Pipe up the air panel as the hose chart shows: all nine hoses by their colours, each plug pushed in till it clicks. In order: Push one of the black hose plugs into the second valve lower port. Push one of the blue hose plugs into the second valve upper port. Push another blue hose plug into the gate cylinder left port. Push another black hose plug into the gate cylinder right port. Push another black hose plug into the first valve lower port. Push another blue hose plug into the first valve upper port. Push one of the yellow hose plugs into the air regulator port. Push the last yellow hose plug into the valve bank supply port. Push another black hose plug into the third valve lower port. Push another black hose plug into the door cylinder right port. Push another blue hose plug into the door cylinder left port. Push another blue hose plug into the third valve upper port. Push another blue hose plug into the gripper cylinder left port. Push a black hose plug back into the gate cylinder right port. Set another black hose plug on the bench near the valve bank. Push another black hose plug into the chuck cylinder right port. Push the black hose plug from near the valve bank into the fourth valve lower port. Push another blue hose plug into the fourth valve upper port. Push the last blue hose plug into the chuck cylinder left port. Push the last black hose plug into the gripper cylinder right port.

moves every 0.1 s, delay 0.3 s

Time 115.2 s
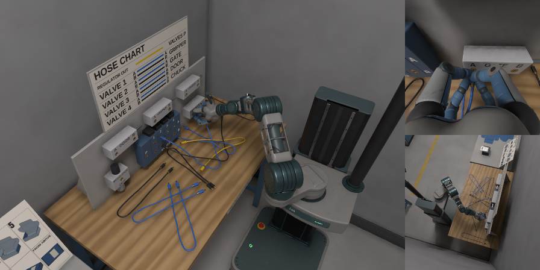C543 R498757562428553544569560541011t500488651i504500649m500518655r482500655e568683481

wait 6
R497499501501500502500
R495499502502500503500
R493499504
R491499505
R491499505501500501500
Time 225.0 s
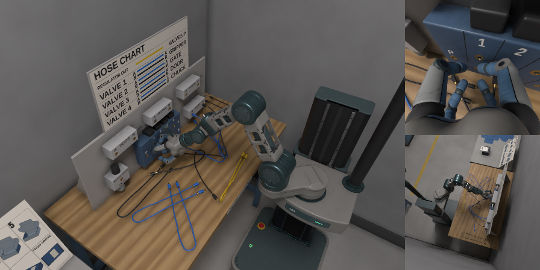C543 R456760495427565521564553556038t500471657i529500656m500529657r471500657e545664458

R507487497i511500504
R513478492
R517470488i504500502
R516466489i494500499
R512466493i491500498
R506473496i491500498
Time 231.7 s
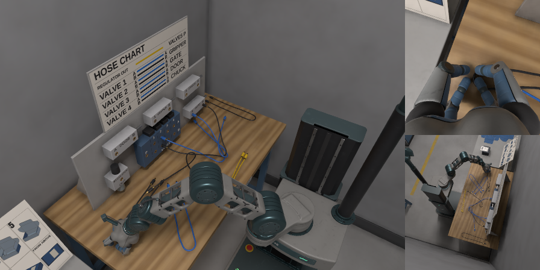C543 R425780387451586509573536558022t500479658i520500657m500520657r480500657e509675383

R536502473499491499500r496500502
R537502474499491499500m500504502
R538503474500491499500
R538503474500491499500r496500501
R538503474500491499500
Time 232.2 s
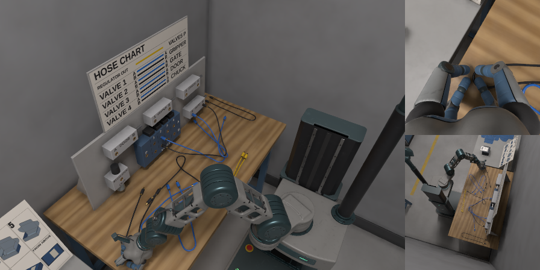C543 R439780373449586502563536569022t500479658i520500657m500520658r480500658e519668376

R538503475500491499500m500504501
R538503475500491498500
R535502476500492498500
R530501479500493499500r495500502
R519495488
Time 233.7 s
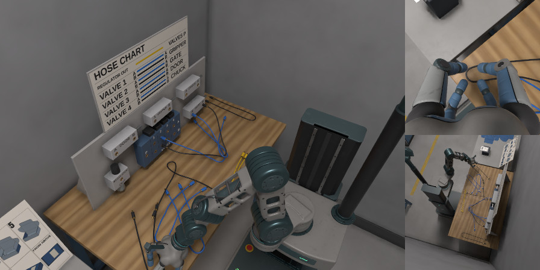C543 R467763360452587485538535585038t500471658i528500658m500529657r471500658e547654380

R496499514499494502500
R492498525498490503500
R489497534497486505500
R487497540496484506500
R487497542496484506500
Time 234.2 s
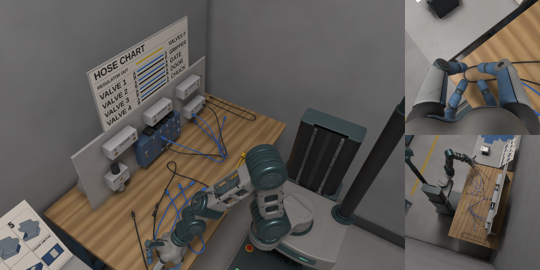C543 R466762366451585480529537588038t500471658i528500658m500529657r471500658e546654385

R488497542496483505500
R489497542495483505500
R490497542495483505500
R491497542494483505500
R492497541494483505500
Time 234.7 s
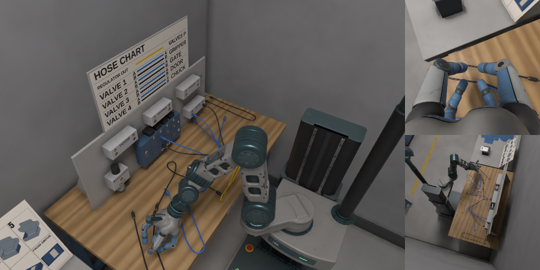C543 R459760387452578460498545590038t500471658i528500658m500529657r471500658e535655408

R492497542494483505500
R493497542494483505500
R495498542493483504500
R496501541493483503500
R497506538493484503500
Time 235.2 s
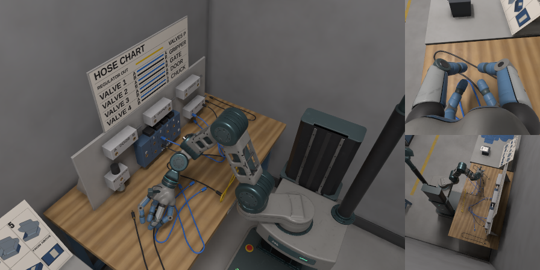C543 R455758409461569439467551579038t500471658i528500658m500529657r471500658e523663437

R499516530494486502500
R500525522495489502500
R499524513497493501500
R499517508
R500508503
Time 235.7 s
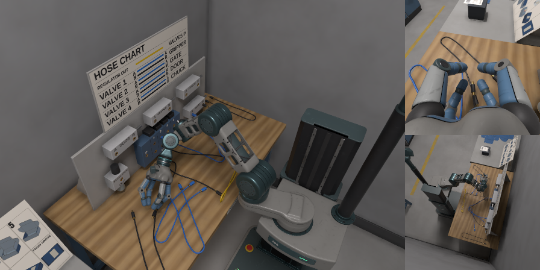C543 R455762426476561424446556562038t500471658i528500658m500529657r471500658e513683461

R500502501500500500500
hold
hold
hold
hold
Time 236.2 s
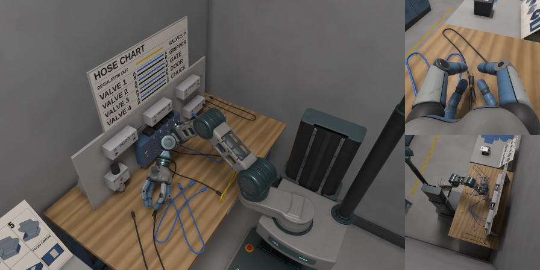C543 R455769429480559422442557558038t500471658i528500658m500529657r471500658e512688464

R500500499
hold
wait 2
R500507498
R501514496500501500500
R501518495
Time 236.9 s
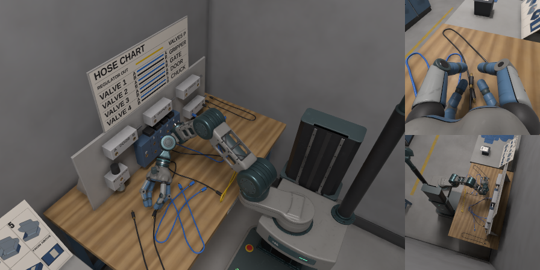C543 R455769428479559422442557558038t500471658i528500658m500529657r471500658e512688464

R501518496500501500500
R501515497
R500511499
R500507500
R500504500t500506500i494500500m500494500r507500500
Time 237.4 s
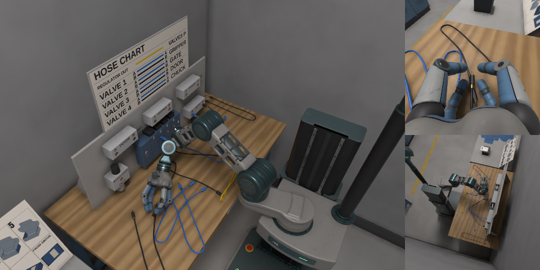C543 R455777427478559422443557559038t500471658i528500658m500529657r471500658e510692464

R500503500t500504499i496500499m500497499r504500499
R500503500t500509496i486500494m500487495r514500494
R500502500t500516492i475500487m500477488r524500487
Rt500522488i467500479m500467480r533500479
R500501499i475500484
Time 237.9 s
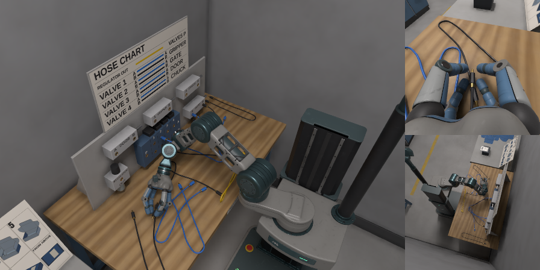C543 R455780427478559422443557559027t500477656i523500656m500523656r478500656e509694465

Rt500510495m500472482r529500481
Rt500509495i481500488m500473482
R501499500t500510495i480500487m500472482
R501497500i479500486
R500493500
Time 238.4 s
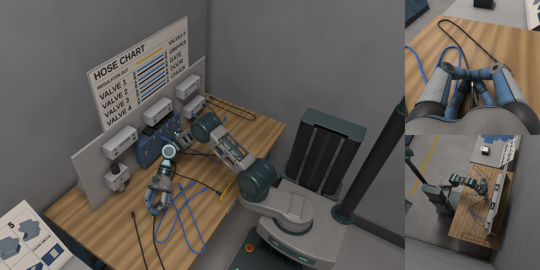C543 R455780426478559422443557559008t500489651i510500650m500516654r484500654e509694465

R500485500m500472481
R500479500
R500478500
R500482500
R500489500
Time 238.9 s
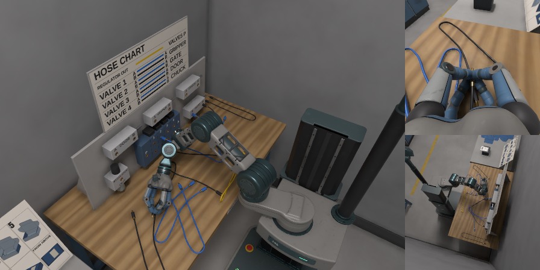C543 R455775426478559422443557559008t500490651i510500651m500516654r483500654e511690463

hold
hold
hold
hold
hold
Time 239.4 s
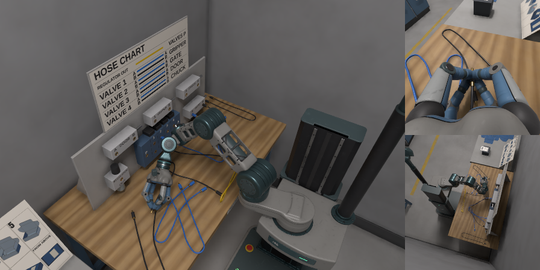C543 R455769427478559422443557559008t500490651i510500651m500516654r483500654e512687463

hold
R500495502500503500500
R500490504500506500500
R501482507500511500500
R501475510500515500500
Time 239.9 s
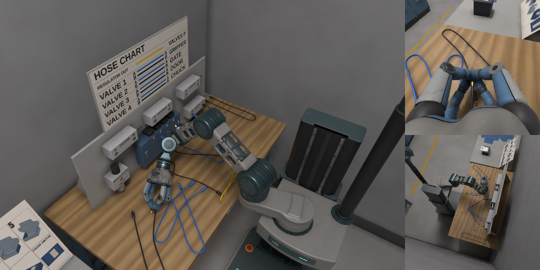C543 R455768427476559423445557561008t500490651i510500651m500516654r483500654e512686462

R501471511500517500500
R500470512500518500500
R500470512500518500500t500510494
R501470512500518500500
R501471512500518500500
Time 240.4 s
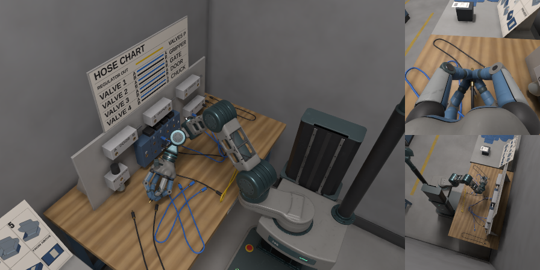C543 R455756432457559432463557573008t500490651i510500651m500516654r483500654e523672458

R501474514501518500500
R502480518501518500500
R504486522500518500500
R505494527500518500500
R505498529500518500500
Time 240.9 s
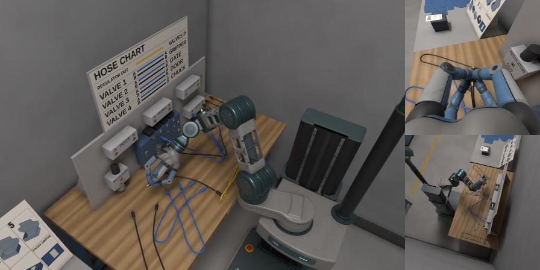C543 R455741441437559450489557582008t500490651i510500651m500516654r483500654e536660446

R506500530500518500500
R506500530500518499500
R507500531500518499500
R507500531501518500500
R507500531501518500500
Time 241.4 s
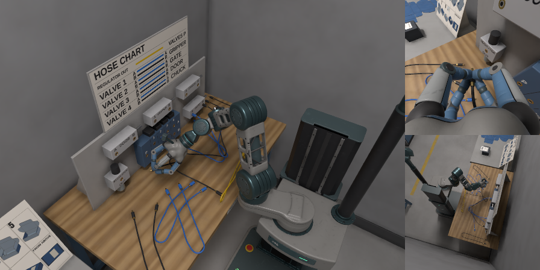C543 R458740459423559476520557579008t500490651i510500651m500516654r483500654e543656441

R507500530500518500500
R507504528500518499500
R507508525501518499500
R506515520501518500500
R507522517500518500500r530500480
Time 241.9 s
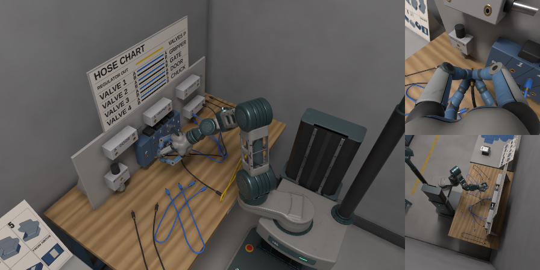C543 R462741475420560503545557569008t500490651i510500651m500516654r483500654e546655437

R507526516500518499500
R506527515500518499500
R503526515501519499500
R500524515501518499500
R493518514501514500500
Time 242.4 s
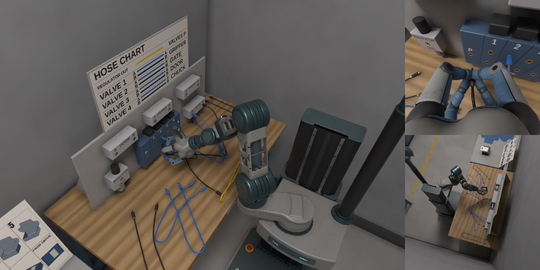C543 R465753486425560529565557550008t500490651i509500651m500516654r484500654e542657437

R486513514500511500500
R484509511
R487506507501503499500
R493502504
R497500501500500500500
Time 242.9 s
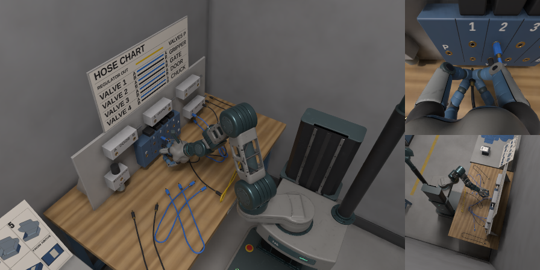C543 R460761493433560543574557536007t500490651i509500651m500516654r484500654e532662438

hold
hold
hold
hold
hold
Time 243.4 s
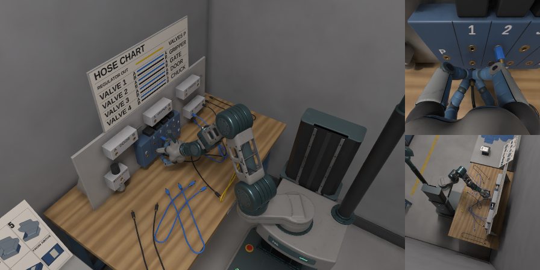C543 R459761494433560543574557536007t500490651i509500651m500516654r484500654e531663438

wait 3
R497497501500501500500
R495494503501501501500
R494494503
R495496504
R496500502500501500500
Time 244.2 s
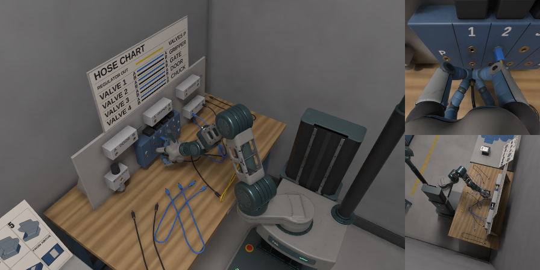C543 R458760495433559544574557536007t500490651i509500651m500516654r484500654e531663437

R497502502
R498502501
R498502501
R498501501
hold
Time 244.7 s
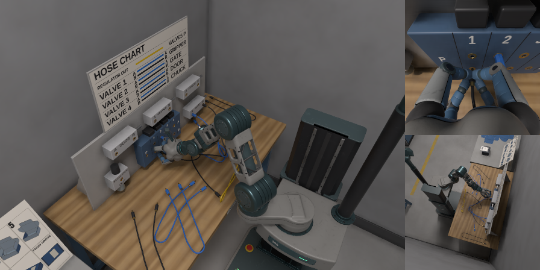C543 R456760496433559545574557535007t500490651i509500651m500516654r484500654e529663438

R499499500
hold
hold
hold
R498499502
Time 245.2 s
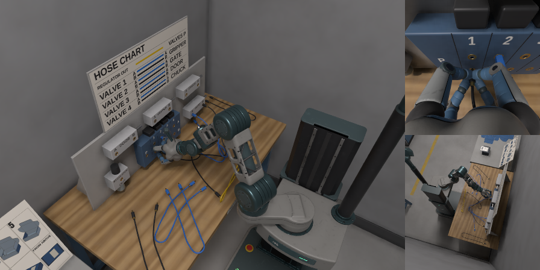C543 R455760496433559545574557535007t500490651i509500651m500516654r484500654e529664438

R496499503
R493498505
R490498506
R489498507
R488498508
R488499508
R489500507
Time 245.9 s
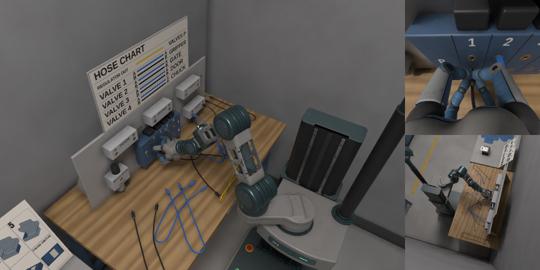C543 R455760497434560544575556535007t500490651i509500650m500516654r484500654e529664438

R491500506
R493499505
hold
hold
hold
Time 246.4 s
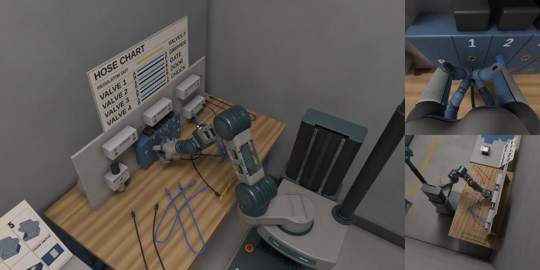C543 R455760497434560544575557535007t500490651i509500650m500516654r484500654e529664438

R496500502t500508496i484500490m500478487r523500486
R500499500t500503499i495500497m500492496r508500496
R501500500t500499500i501500500m500501500r499500500
R502500499t500497500i503500500m500503500r497500500
R505499497t500496500i504500500m500504500r496500500
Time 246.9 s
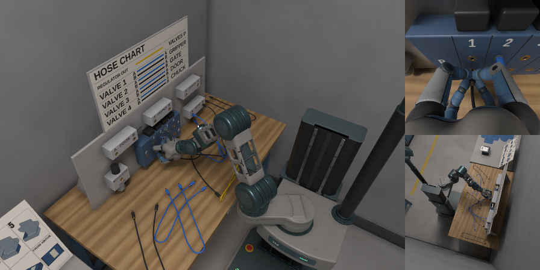C543 R455760496433560545574557535008t500490651i509500651m500516654r483500654e529663437

R507498495
Rt500498500m500501499
hold
hold
hold
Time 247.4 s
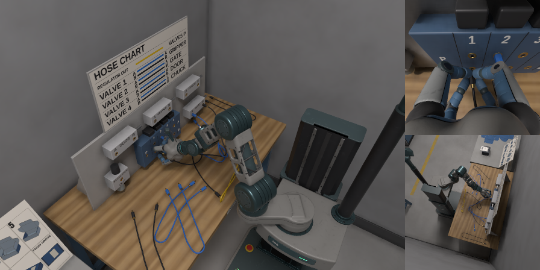C543 R457759495433559545574557535017t500485651i514500651m500522655r478500655e530662436

hold
hold
hold
Rt500494506i506500506m500501503r501500502
Rt500500506i501500506m500495503r507500502
Rm500494503
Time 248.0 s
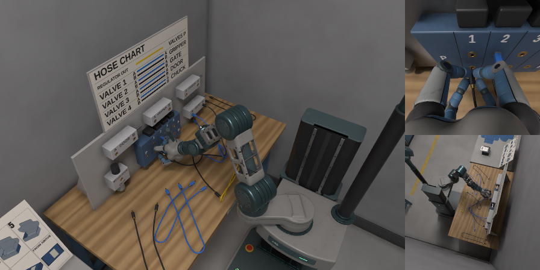C543 R457759495433559545574557535018t500484652i514500651m500522654r478500655e530663436

Rt500502501i499500502m500502501r498500501
Rt500503498i496500498m500493496r507500496
Rt500510493i484500490m500479488r520500488
Rt500517489i474500482m500470482r530500482
Rt500516490i477500484m500470481r530500481
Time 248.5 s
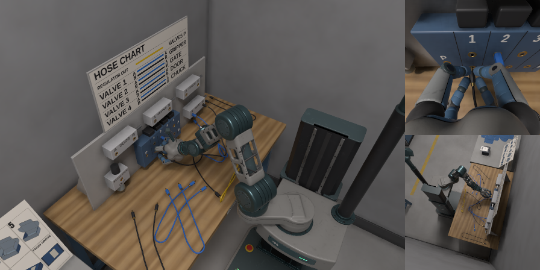C543 R457759495433559545574557535019t500484657i516500657m500522658r480500658e530663436

Rt500515491i477500483m500469479r533500478
R501500499t500515491i476500483m500469479r534500477
R503500499
R505500497
R506500497
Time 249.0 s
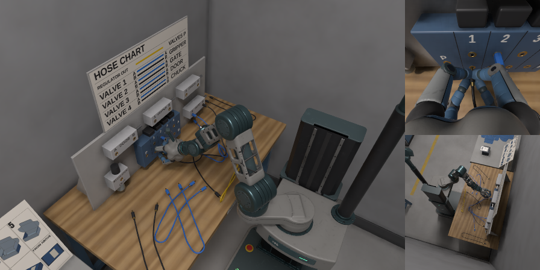C543 R458759495433559545574557535008t500490653i508500652m500518656r483500656e530662436

hold
R501499499
hold
hold
hold
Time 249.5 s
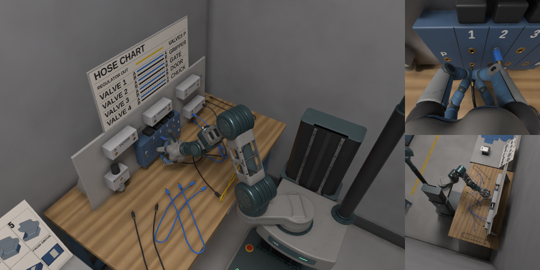C543 R459759494433559545574557535008t500490653i508500652m500518656r483500656e532662436

R497503502498501498500i476500482r534500476
R494505504497502496500m499469479
R492505504497503496500m499469479
R493504504498503497500m499469479r534499476
R495504503m499469479r534499476
R496504502500500499500m499469479r534499476
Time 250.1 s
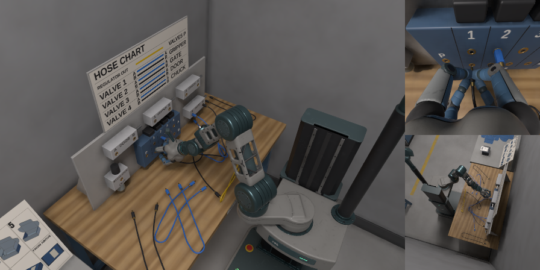C543 R457761495437564545578555531008t500490653i508500652m500518656r483500656e529663435

R498503502m499469479r534499476
R499502502m499469479r534499476
R498501501m499469479r534499476
R498500501m499469479r534499476
R498500501m499469479r534499476
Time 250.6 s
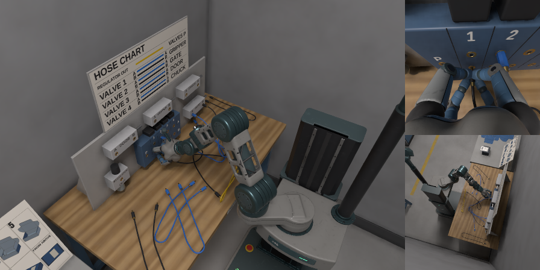C543 R455763496438565545578554530008t500490653i508500652m500518656r483500656e527664436

Rm499469479r534499476
Rm499469479r534499476
Rm499469479r534499476
Rm499469479r534499476
R498500501503500504500m499469479r534499476
R498500501505500508500m499469479r534499476
R497500502507500510500m499469480r534499476
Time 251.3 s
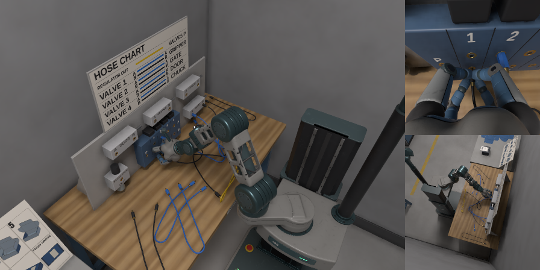C543 R455763497438564545578554531008t500490653i508500652m500517656r483500656e527664436

R496499503508500510500m499469480r534499476
R493498504506500507500m498469480r534499476
R491497506503500504500m498470480r534499476
R491496506m498470480r534498476
Rm498470479r534498476
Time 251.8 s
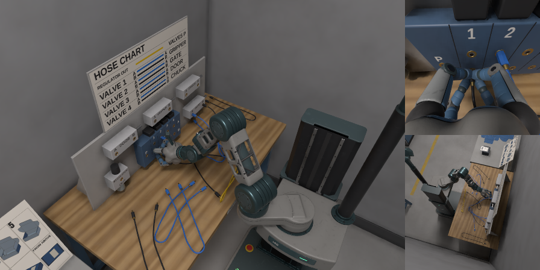C543 R454763497430551551571561536008t500490653i508500652m500517656r483500656e525668440

R494497504m498470480r534498477
R495499503m498470480r534498477
R496498502m498470480r534498476
R498498501m498470480r534498476
Rm498470480r534498476
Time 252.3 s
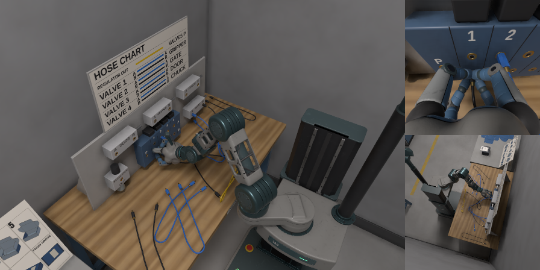C543 R453763498430550551570561536008t500490653i508500652m500517655r483500656e525668441

R498498501m498470480r534498476
Rm498470480r534498476
Rm498470480r534498476
Rt500511493i482500487m498477486r526498483
R499498501t500504498i494500496m499492496r510499495
R500498500t500499500i501500500m500501500r499500500
R501498499t500497500i503500500m500503500r497500500
R503498498t500495500i505500500m500504500r496500500
R505498497t500489502i512500502m500509500r491500500
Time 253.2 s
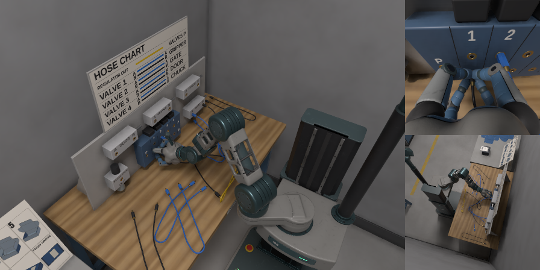C543 R453763498430549551570561537011t500489653i509500653m500519656r481500656e525668441

R507498496t500488504i514500504m500511501r491500501
Rt500490503i512500504m500505501r495500501
Rt500494502i508500503
R500500500
Rt500498501
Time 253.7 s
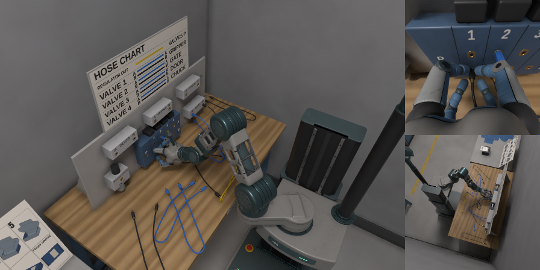C543 R456762496430549551570562537036t500474657i525500656m500529657r471500657e527667440

hold
Ri501500500
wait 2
R504494497
R509487494
R516477490
R519468488
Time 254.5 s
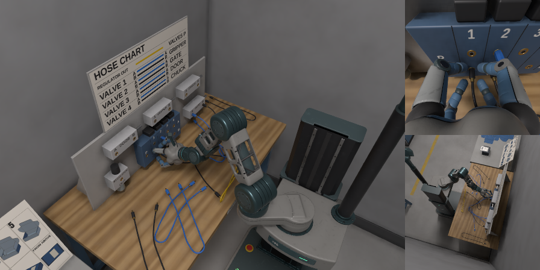C543 R457760495430549551570562537037t500472658i528500657m500528657r472500658e527666439

R515462490
R509461493
R504469497
R501478500
R500489501
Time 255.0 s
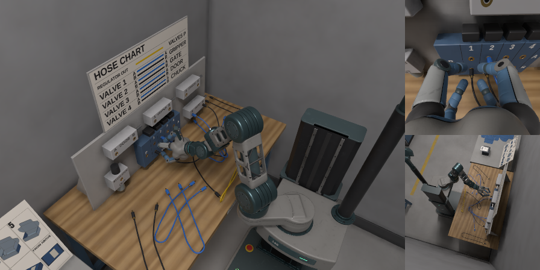C543 R464742491429549551570562537037t500472658i528500657m500528657r472500658e540656425

hold
hold
hold
B504500500
B515500500
B530500500
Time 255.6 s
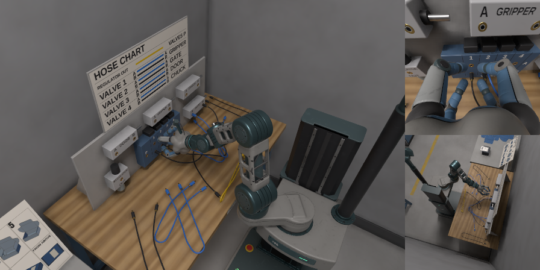C543 R464738491430549551570562537037t500472658i528500657m500528657r472500658e543655420

B543500500
B551500500
B553500500
B550500500
B541500500
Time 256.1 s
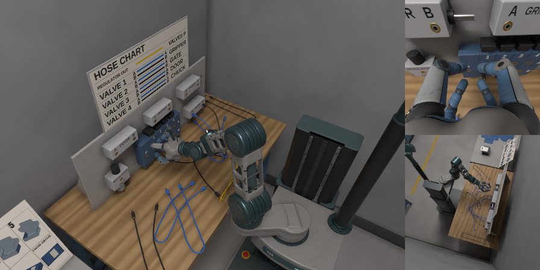C543 R453738473429549551570562537037t500472658i528500657m500528657r472500658e533655405

B528500500
B513500500
hold
hold
hold
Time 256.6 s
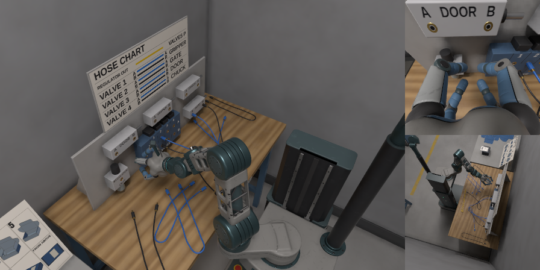C543 R444738459430549551570561537037t500472658i528500657m500528657r472500658e523655389

hold
R507504501500503500500
R515509502499506499500
R525515502498511498500e498503489
R534520503498515498500e498505484
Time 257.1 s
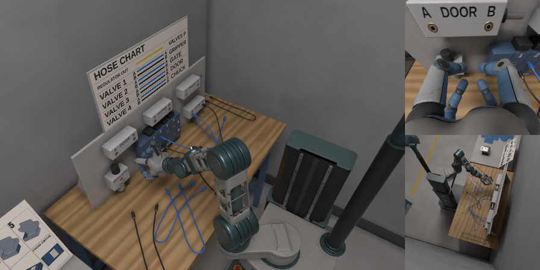C543 R445739460430549552570561536037t500472658i528500657m500528657r472500658e523655389

R539524502498518497500e497506485
R541526504497519497500e497507488
R541526503497519497500e496509490
R539528501497518497500
R533530500498517498500
